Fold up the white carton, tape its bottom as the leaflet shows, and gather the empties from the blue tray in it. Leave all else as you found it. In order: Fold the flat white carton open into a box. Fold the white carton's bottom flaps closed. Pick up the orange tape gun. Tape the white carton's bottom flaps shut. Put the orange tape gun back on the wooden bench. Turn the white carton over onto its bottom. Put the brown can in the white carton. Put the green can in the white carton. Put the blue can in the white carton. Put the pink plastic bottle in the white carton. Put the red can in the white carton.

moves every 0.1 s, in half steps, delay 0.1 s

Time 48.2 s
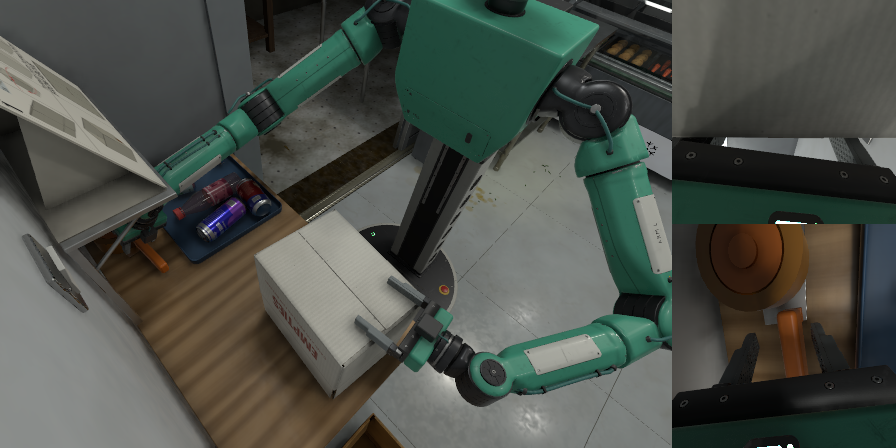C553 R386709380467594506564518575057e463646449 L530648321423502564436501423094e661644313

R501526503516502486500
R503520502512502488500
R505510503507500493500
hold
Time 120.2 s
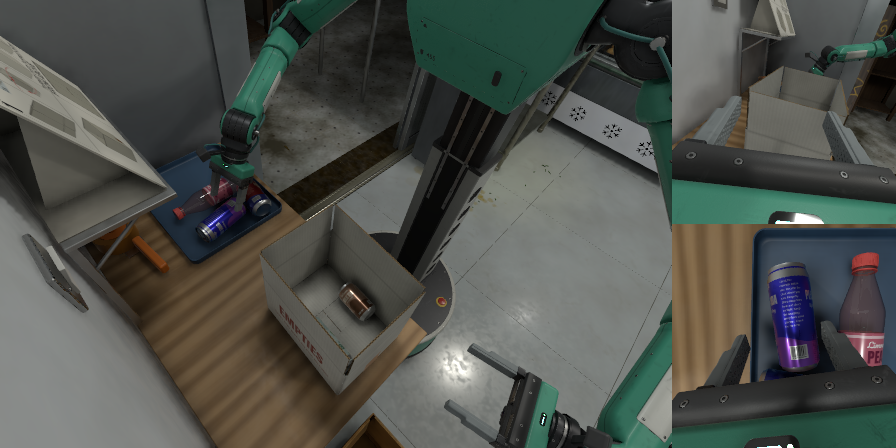C553 R439691408477591466418500557078e479618513 L560640286417500556556499583090e669614319

R484532491
R469562481500502500500
R469570481
R477562488
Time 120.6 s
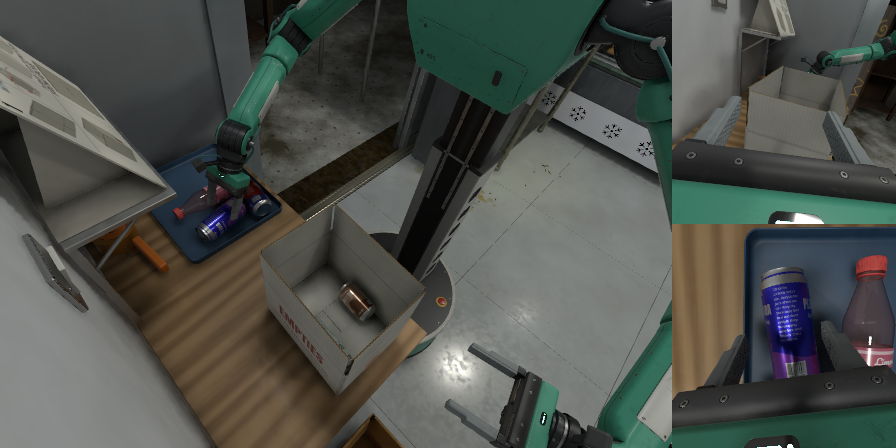C553 R434702405477591467418500558078e480623506 L560640286417500556556499583090e669614319

R489556494
R499550502
R501530503
hold
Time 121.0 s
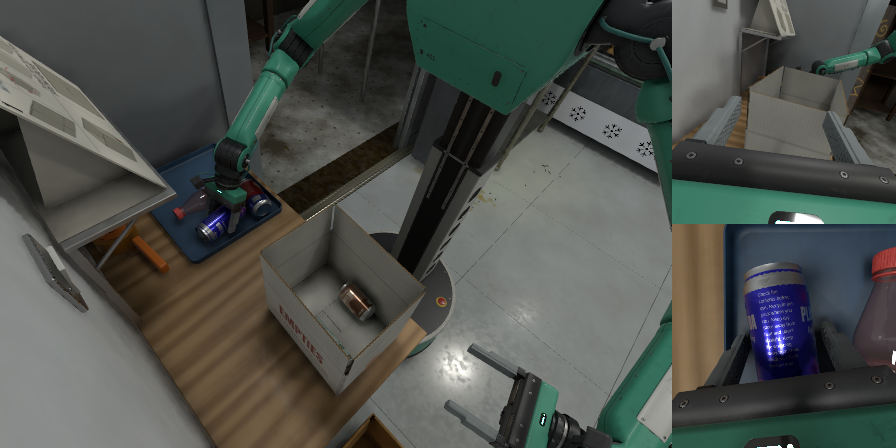C553 R433713404477591467418500558078e482626501 L560640286417500556556499583090e669614319

hold
R501498503500500500497
R501498503500500500496
R501498503500500500497
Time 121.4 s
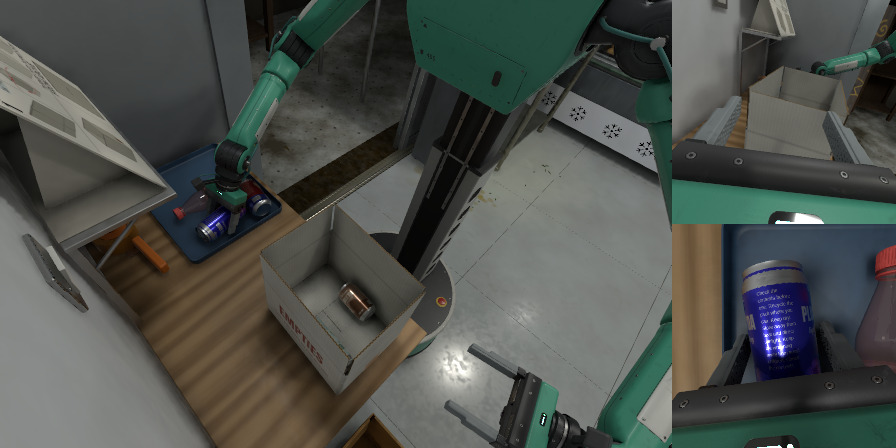C553 R433713404477591467418500558074e482626500 L560640286417500556556499583090e669614319

hold
R499498502500500500497
hold
R502498501500500500497
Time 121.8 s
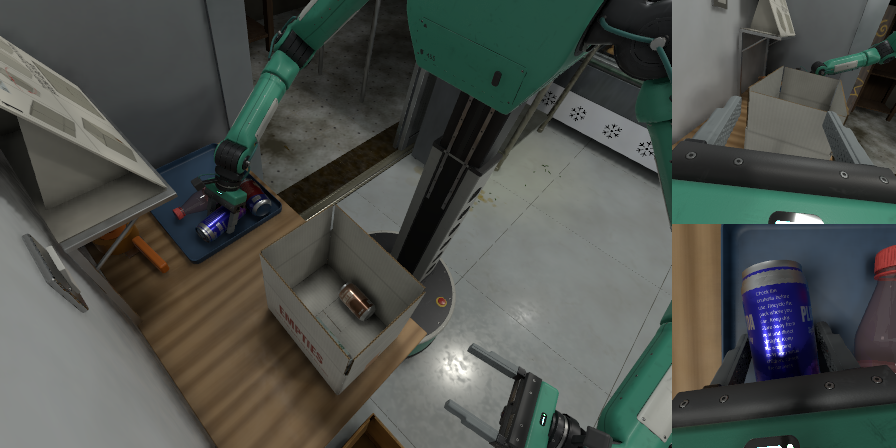C553 R433713404477592467418500558069e482626500 L560640286417500556556499583090e669614319

hold
R502498501499500502497
hold
R501498503500500500497
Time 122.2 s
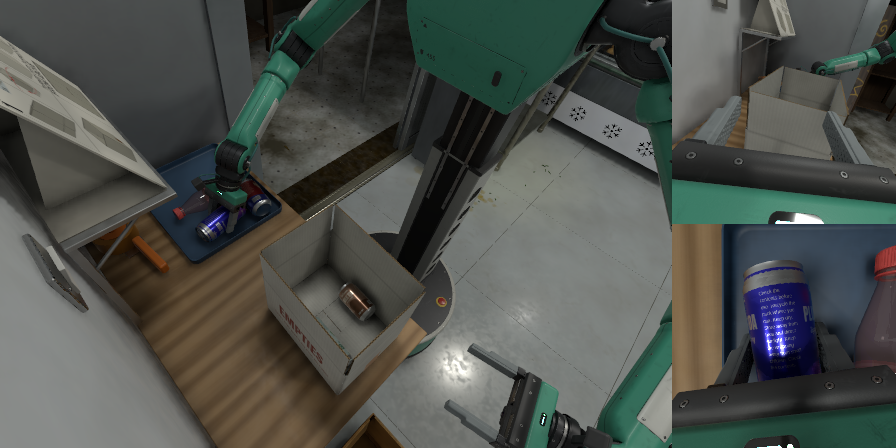C553 R433713404476591467418500558063e482626501 L560640286417500556556499583090e669614319

hold
R499498502500500500497
hold
hold
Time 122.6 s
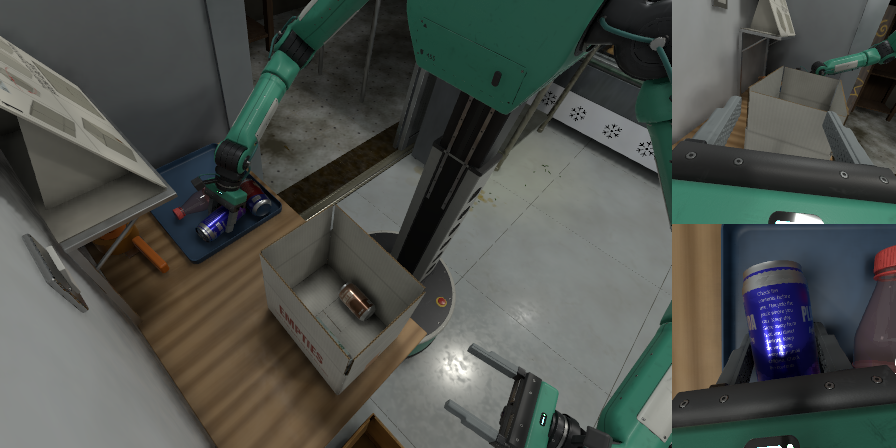C553 R433713404477591467418500558060e482626501 L560640286417500556556499583090e669614319

hold
R507460508
R511418513
R517402511498498499500
R525404500496492498500
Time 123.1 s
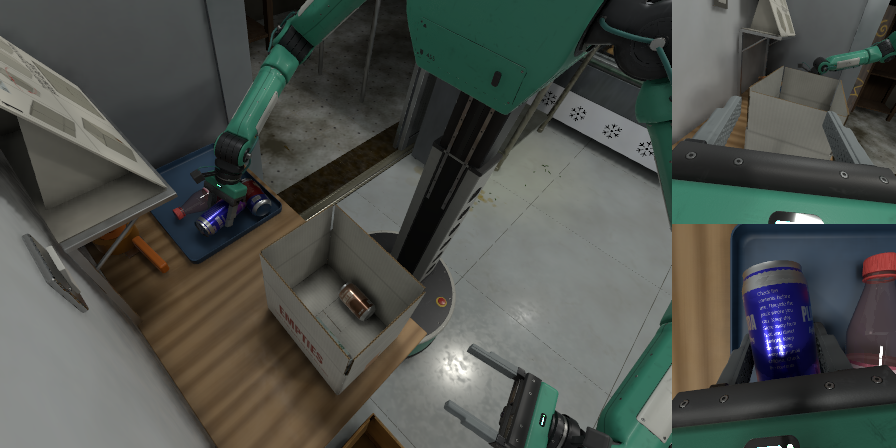C553 R434701406476591467418500558060e480621508 L560640286417500556556499583090e669614319

R538408468490480497500
R555414437486470497500
R565414422484464496500
R571410420483462493500
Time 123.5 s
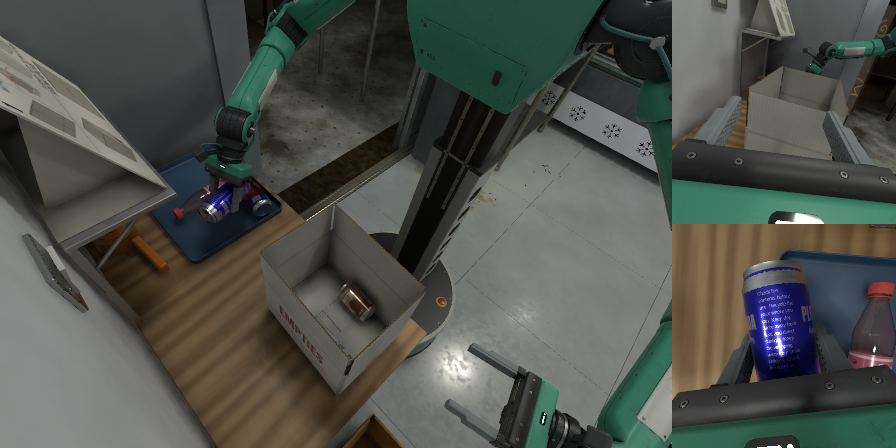C553 R444682396485589456410505543060e475617508 L560640286417500556556499583090e669614319

R572410426487462491500
R574410431490462490500
R573406433492464489500
R574406436497464489500
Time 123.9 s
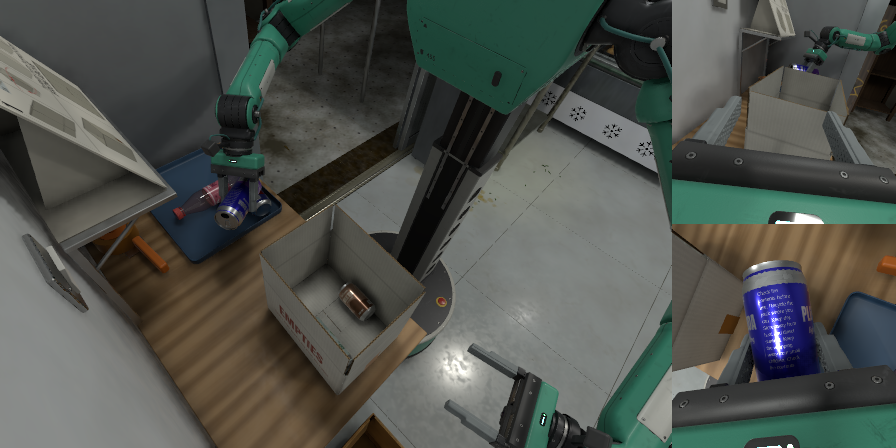C553 R457665381502585447403513519060e471616503 L560640286417500556556499583090e669614319

R577410435500464491500
R583418436502462492500
R591434433506462494500
R599452431512460495500
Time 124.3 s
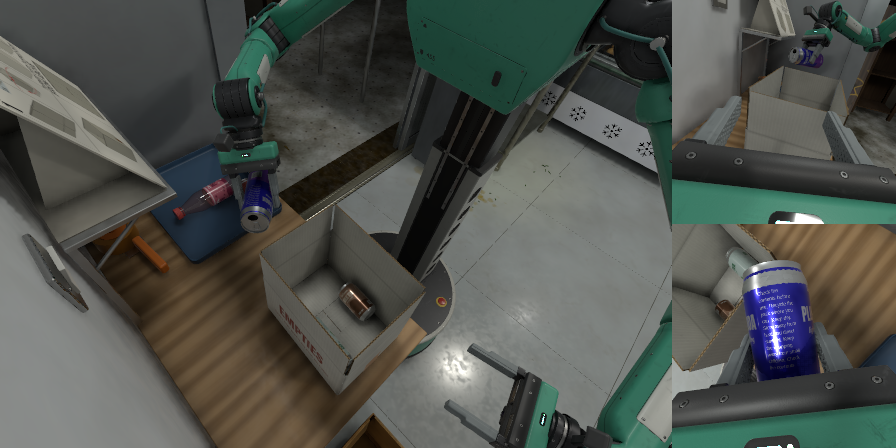C553 R474645367522584450402520491060e465615486 L560640286417500556556499583090e669614319

R605468432516460500500
R606480435520460504500
R606488439524460511500
R608490440524458518500
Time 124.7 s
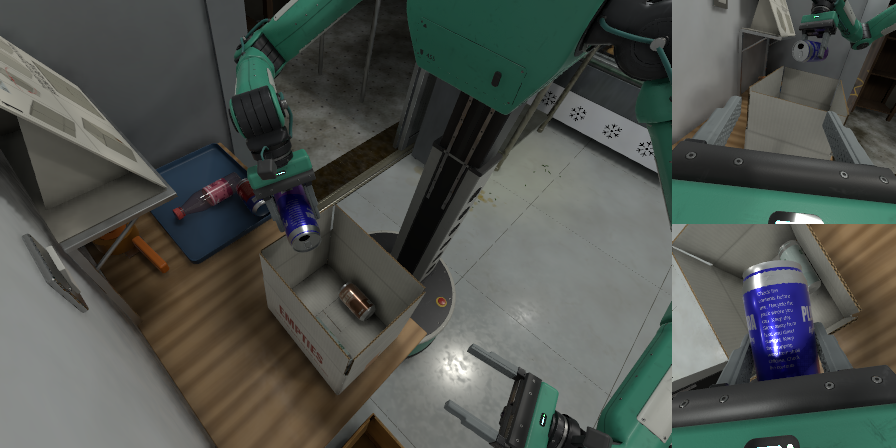C553 R499638349535589473411524462060e465613448 L560640286417500556556499583090e669614319

R603496445524458527500
R598504451524460531500
R574530465520470527500
R548560478514480521500
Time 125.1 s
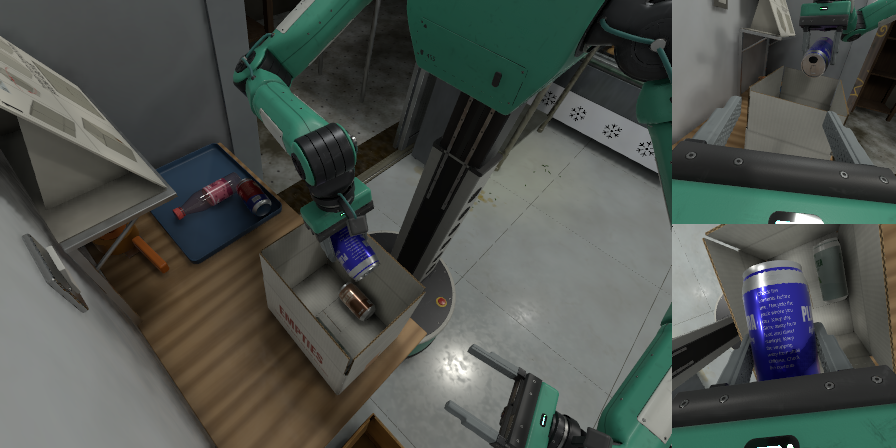C553 R521638337521598499422517440060e474605418 L560640286417500556556499583090e669614319

R521592495506490510500e538522480
R505612503501496503500e530538507
R498620504e528542515
R499620502
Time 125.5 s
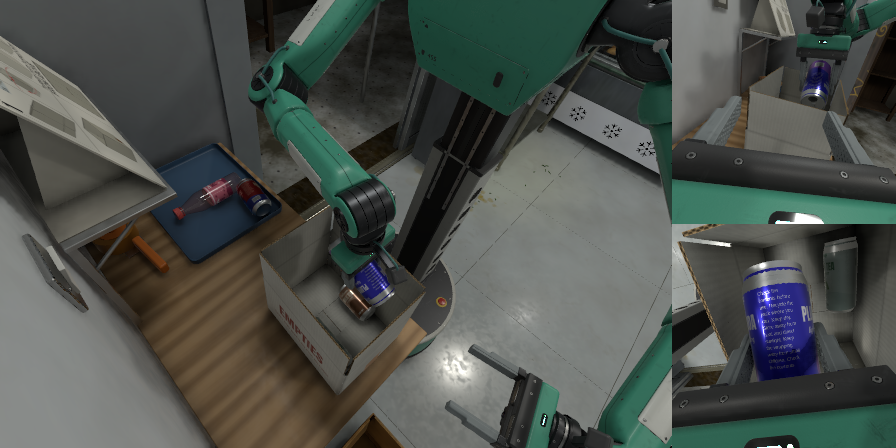C553 R526660335514599506425514435060e481611417 L560640286417500556556499583090e669614319

R502622501
R502618501
R500612504
R496600507
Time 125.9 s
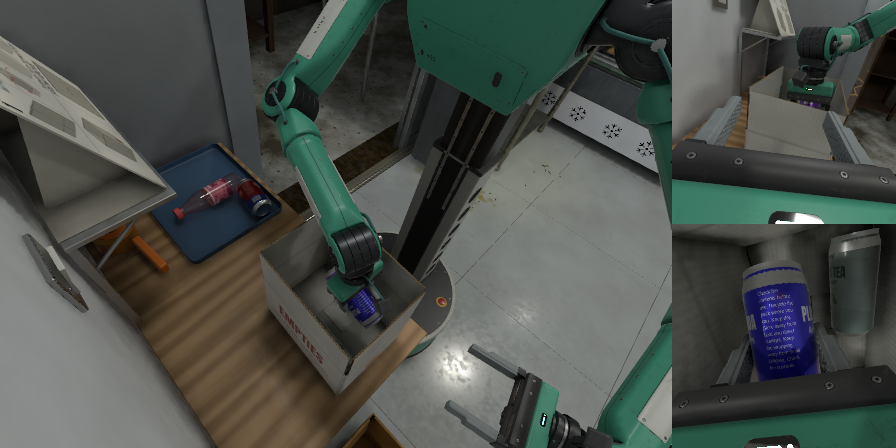C553 R526683334514599506425515435060e486617418 L560640286417500556556499583090e669614319

R492578511
R490554515
R492528511
R496508507500500500513
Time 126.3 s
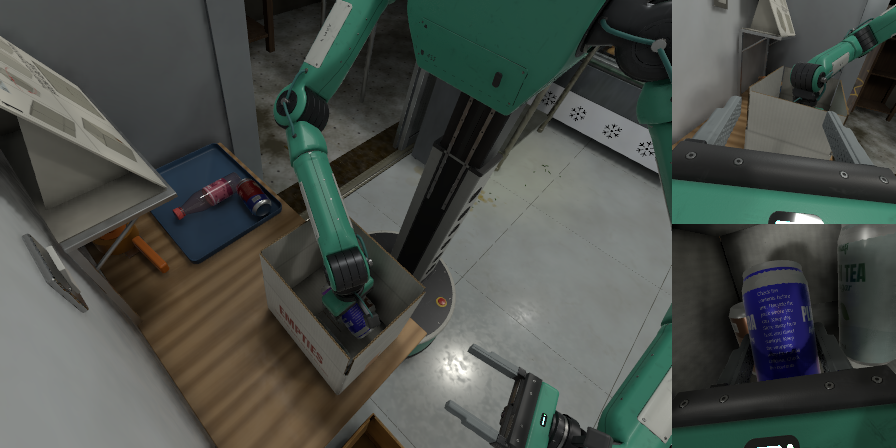C553 R524702336514599506425514435060e491621419 L560640286417500556556499583090e669614319

hold
hold
hold
R501496503
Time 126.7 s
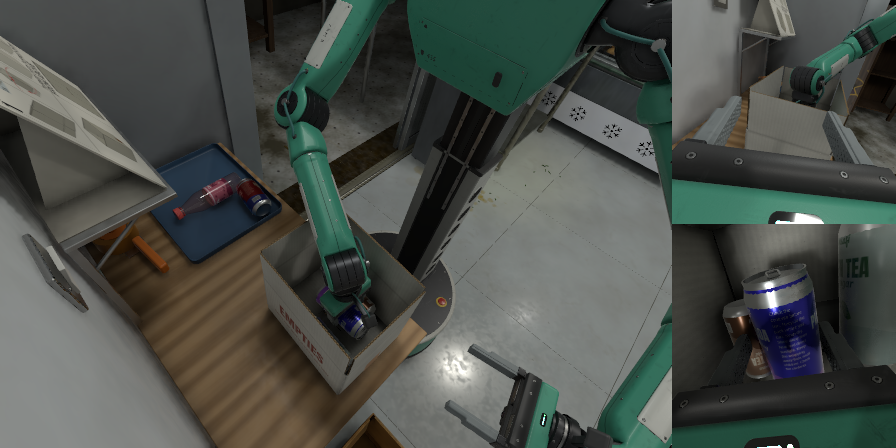C553 R524703337514599506425515435073e491621420 L560640286417500556556499583090e669614319

hold
hold
hold
hold
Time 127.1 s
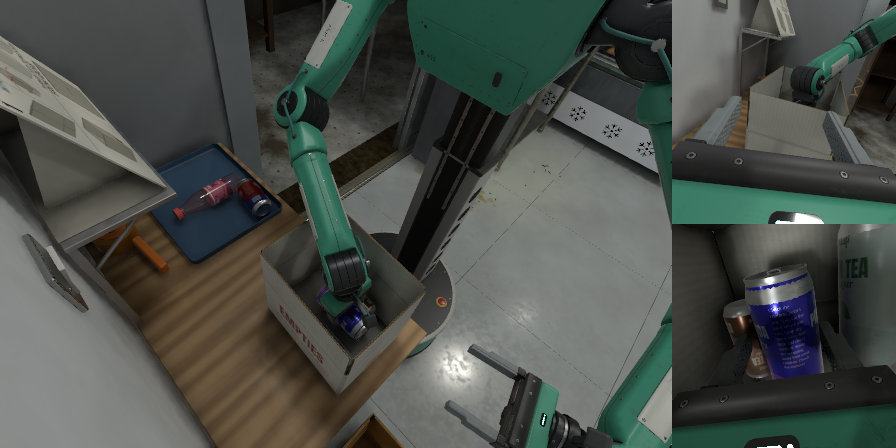C553 R524703337514599506425514435073e491621420 L560640286417500556556499583090e669614319

hold
R500496504
hold
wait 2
R501444503e483492507
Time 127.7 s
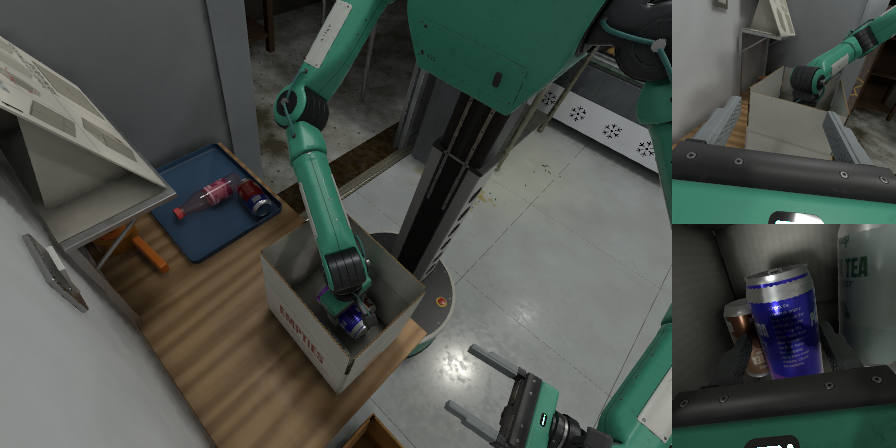C553 R524702337514599506425514435073e491621420 L560640286417500556556499583090e669614319

R501388503e464480508
R498364504
R500362504
R500364504500500500500
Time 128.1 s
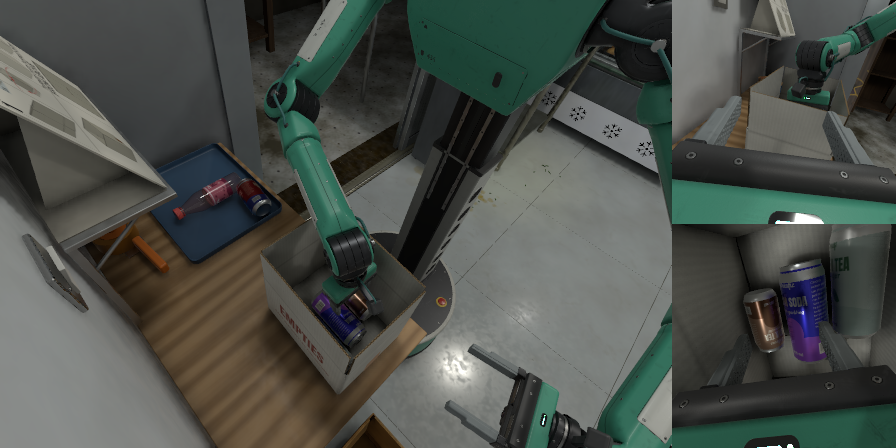C553 R524684337514599505425514435073e484618421 L560640286417500556556499583090e669614319

R500366504
R498370504e477462483
R494376506498502495500
R475400516491512479500
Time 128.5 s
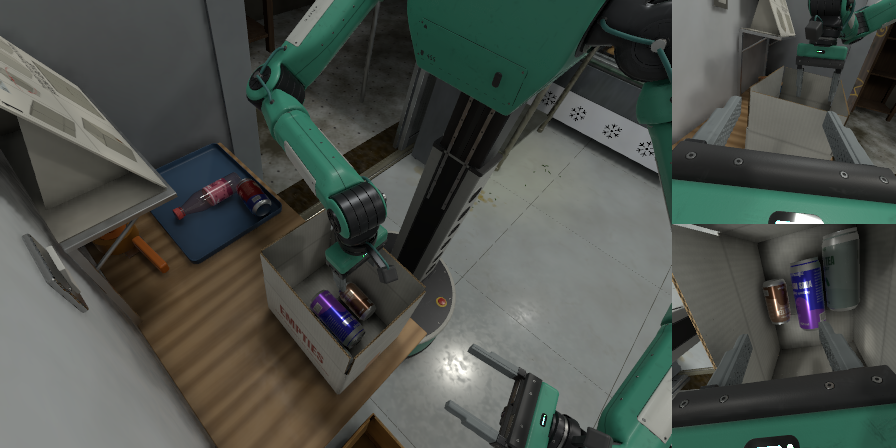C553 R523652337514599504425514435073e476608419 L560640286417500556556499583090e669614319

R449428527482522465500
R427454538473528458500
R414472544467534457503e467544644
R409486550461536463500e484548660
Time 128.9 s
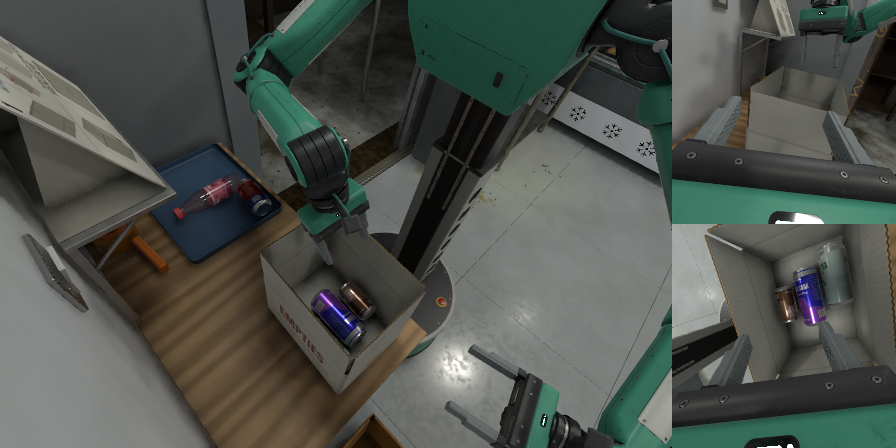C553 R514638341535593489420523444073e468610434 L560640286417500556556499583090e669614319

R401496556457538470500
R398514561459540480500
R398532565465544490500
R404550568469544499500
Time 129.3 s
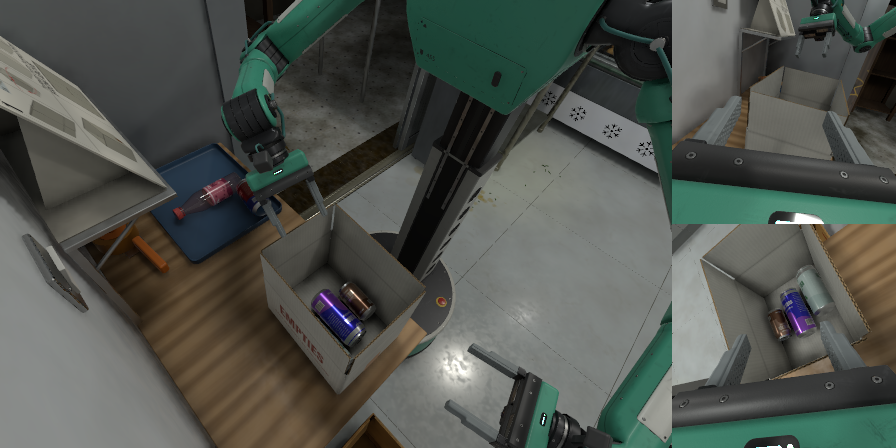C553 R493638353545575451412527460076e466618470 L560640286417500556556499583090e669614319

R410564569474542506500
R412572573481544510500e550508616
R416574575486544513500
R419574577491542513500
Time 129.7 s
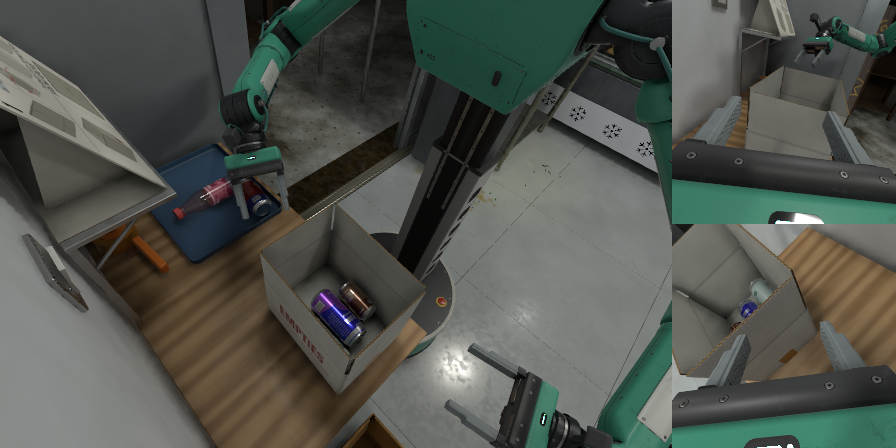C553 R472651368522564427403519487076e475621500 L560640286417500556556499583090e669614319

R419574581498542512500
R421570587506542510500
R421570594512542507500
R424568598520542502500
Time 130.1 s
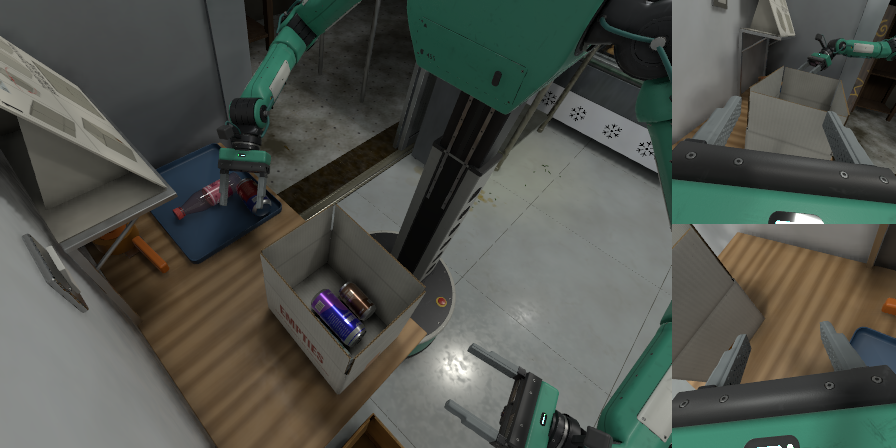C553 R452669388489564424403509521076e488621519 L560640286417500556556499583090e669614319

R426566603527542496500
R428562607533542490500
R430560612537544486500
R433556618540544481500
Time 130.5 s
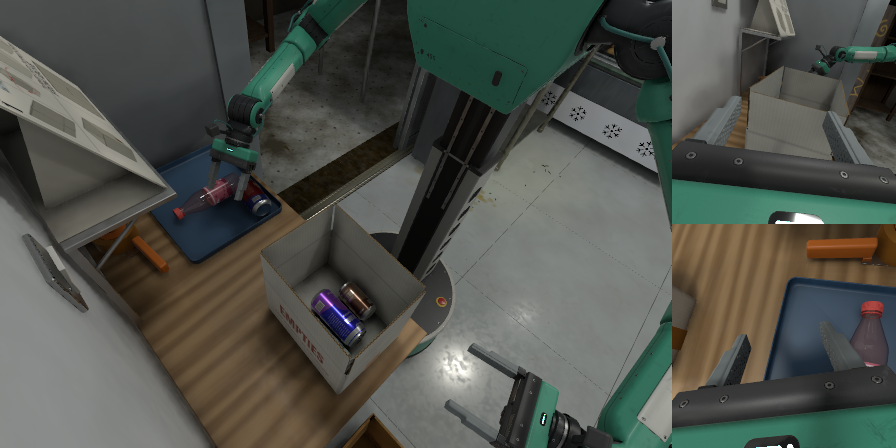C553 R437683411472579445414505551076e494622523 L560640286417500556556499583090e669614319

R440550613540542481500
R464530569525526488500
R488510526
R502500505503502499500
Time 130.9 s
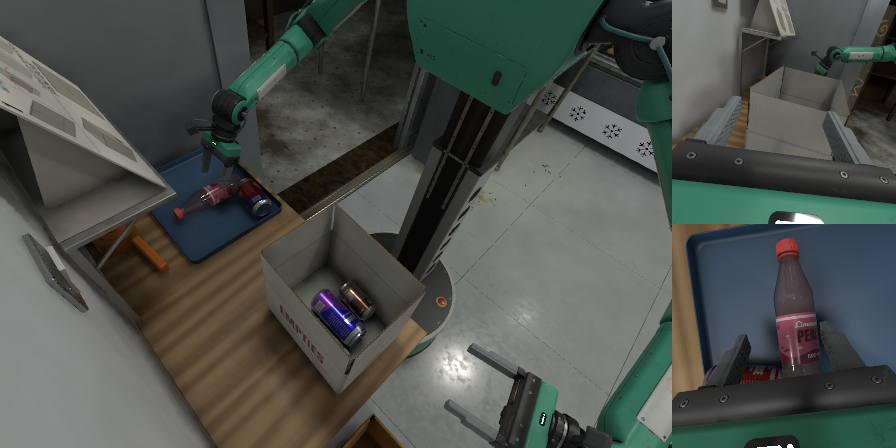C553 R427691429471591469428501570076e493622522 L560640286417500556556499583090e669614319

hold
R498504499
R483532493501502498500
R471560486500504500500
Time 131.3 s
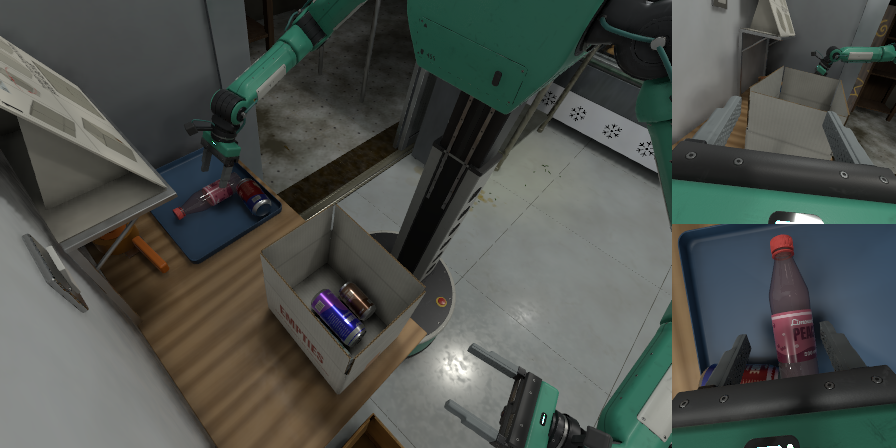C553 R426693430471591471429500570076e493623520 L560640286417500556556499583090e669614319

R471568486
R480562491500502500500
R490556497
R498550499
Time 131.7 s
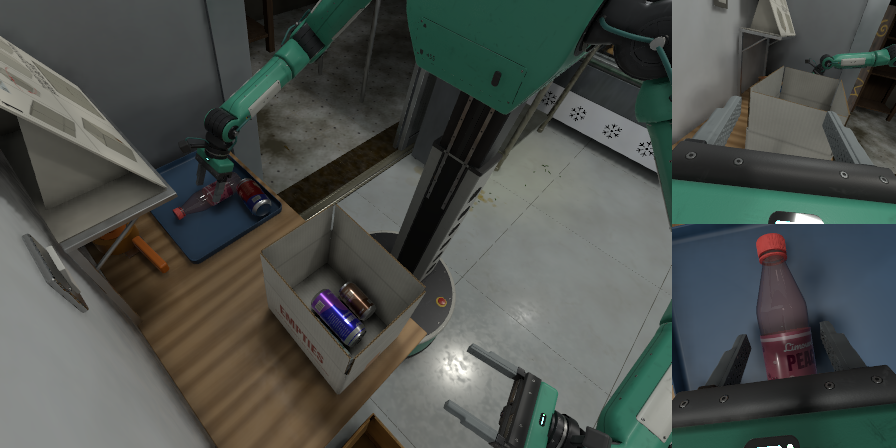C553 R420707427471592472430500572076e492628511 L560640286417500556556499583090e669614319

R501530503
hold
hold
R502498501500500500497
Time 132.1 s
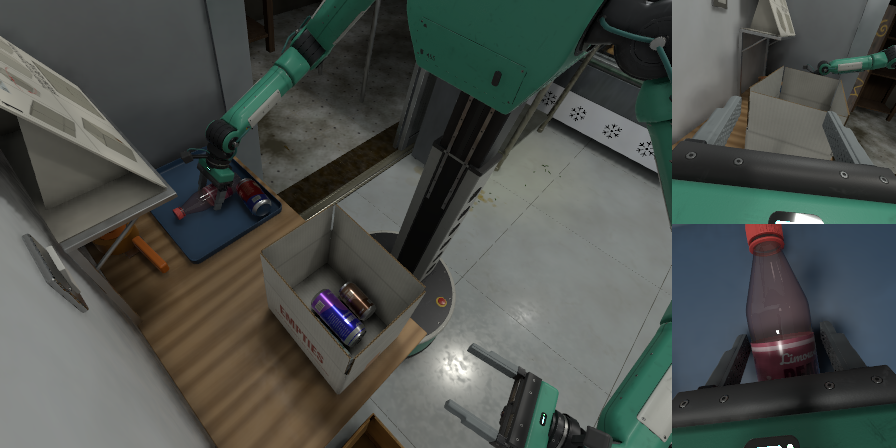C553 R420713427471591472430500572076e493629509 L560640286417500556556499583090e669614319

R501498503500500500496
hold
R501498503500500500497
hold
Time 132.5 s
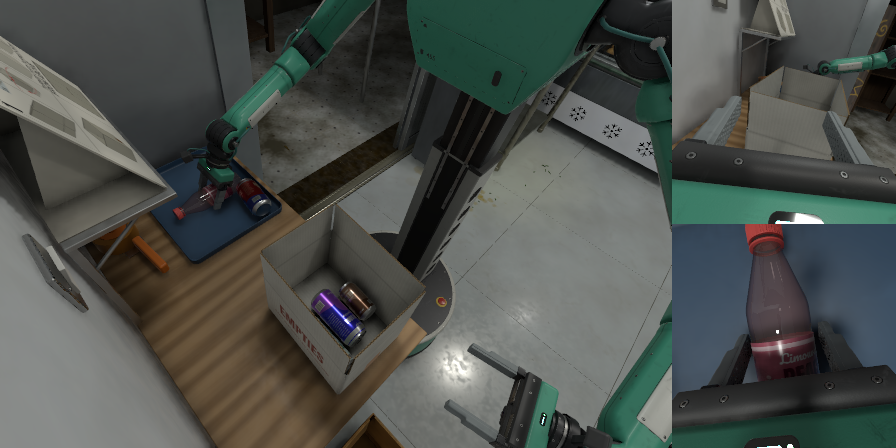C553 R420713427471591472430500572069e493629509 L560640286417500556556499583090e669614319

R502500501500500500497
hold
R500498500500500500497
hold
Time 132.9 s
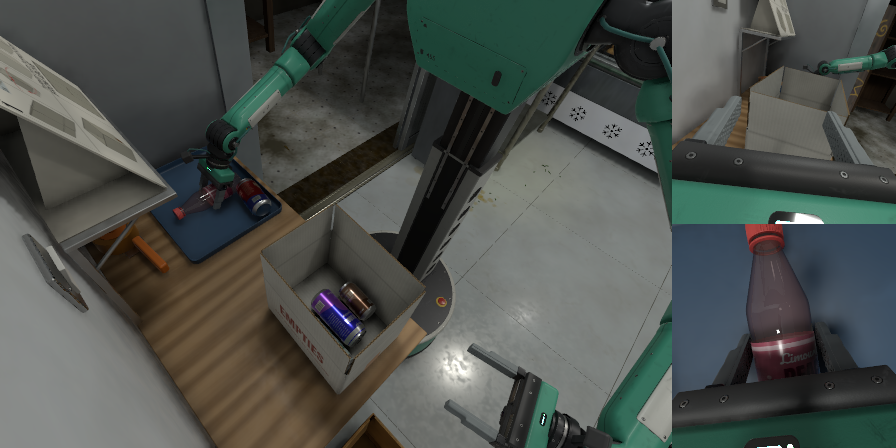C553 R421713427471592472430500572063e493629509 L560640286417500556556499583090e669614319

R501498503499500502497
hold
R502498501500500500497
hold
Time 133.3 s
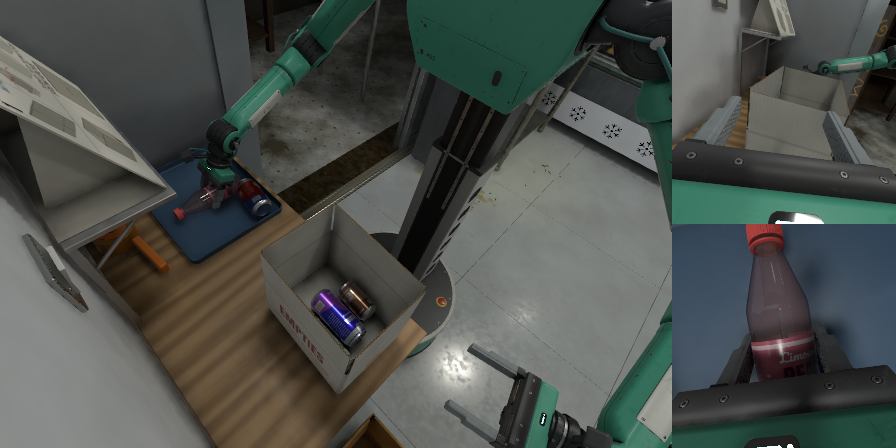C553 R420713427471591472430500572057e493629509 L560640286417500556556499583090e669614319

R502500501500500500497
R501500503
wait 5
R500500500
hold
hold
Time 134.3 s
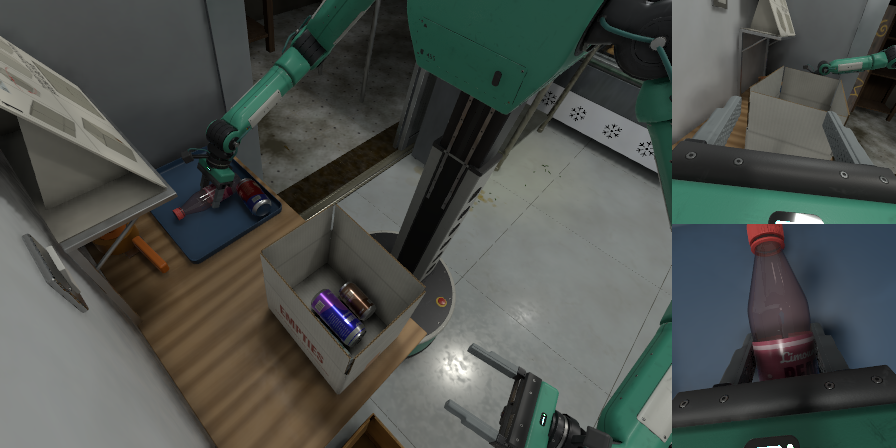C553 R420713427471591472430500572056e493629509 L560640286417500556556499583090e669614319

hold
R506458506
R512418511
R519402508497498501500
R525406491495492502500
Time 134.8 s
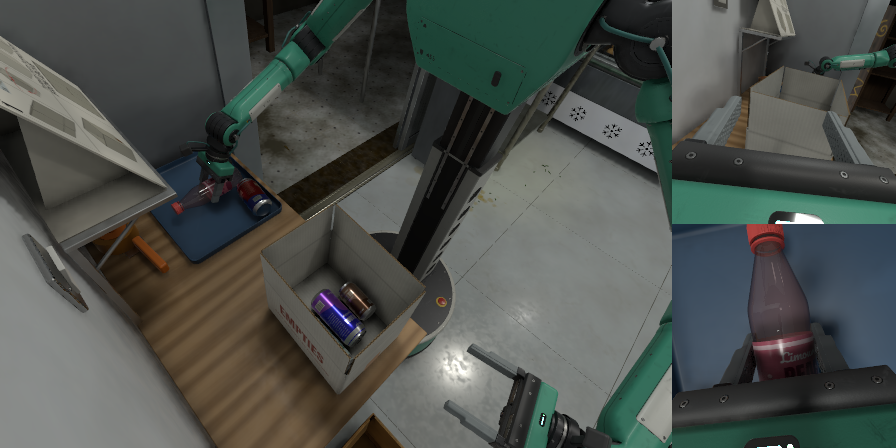C553 R421704428471591472430500572056e492627514 L560640286417500556556499583090e669614319

R538414450485480506500
R551426411476468510500
R563432393473462508500
R567432391472462505500
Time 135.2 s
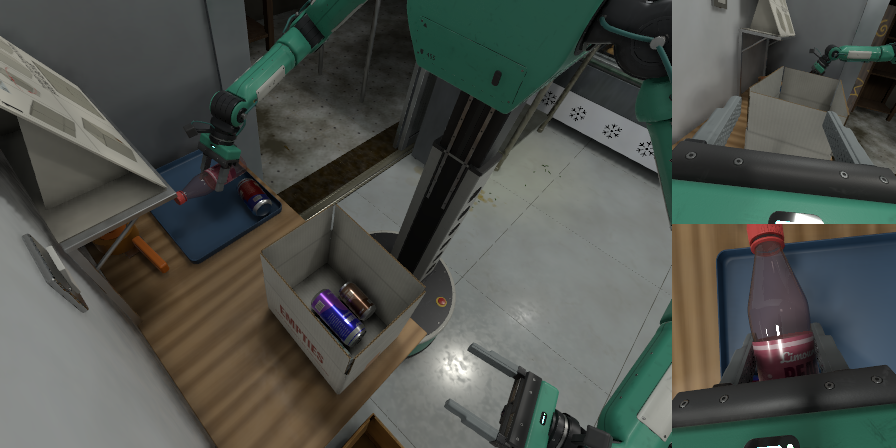C553 R431684415472585455419504558056e491623519 L560640286417500556556499583090e669614319

R571430395475462500500
R573426399479460497500
R574424402482460495500
R575424404487462491500
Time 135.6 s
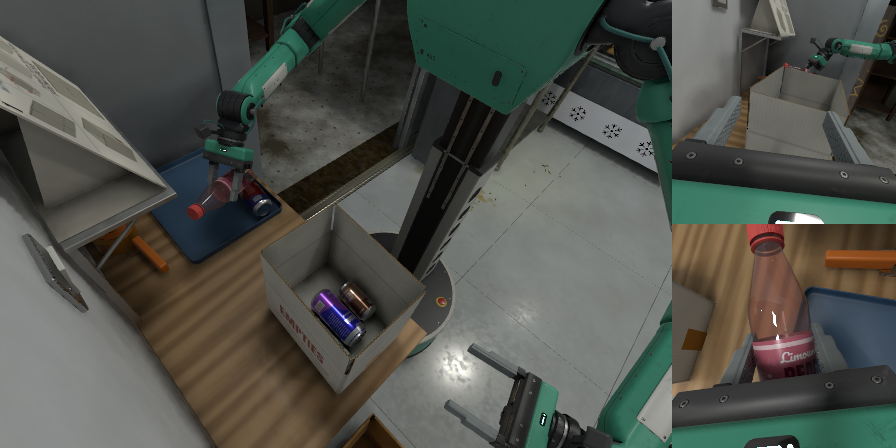C553 R444671394486577438407511535056e487623514 L560640286417500556556499583090e669614319

R578424408492462489500
R577424412497460489500
R583426415503460490500
R585432419507460492500
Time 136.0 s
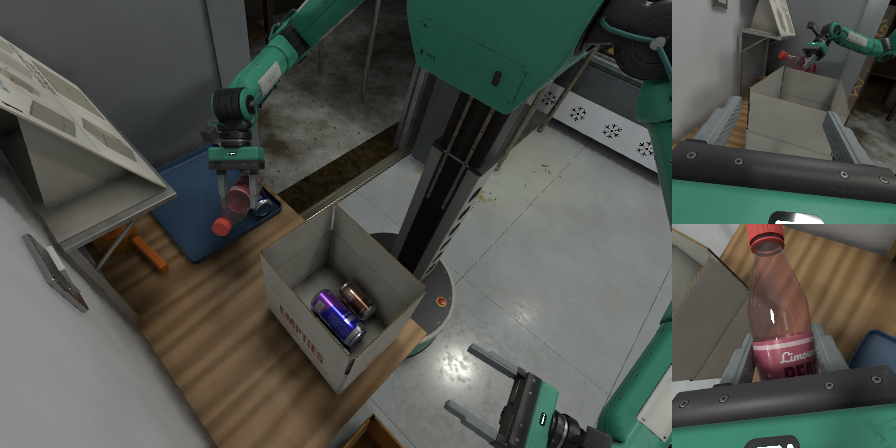C553 R460655373510573432402519506056e479624500 L560640286417500556556499583090e669614319

R590438419512460495500
R592446423517462502500
R594458424520462509500
R598468426521460516500e491482349
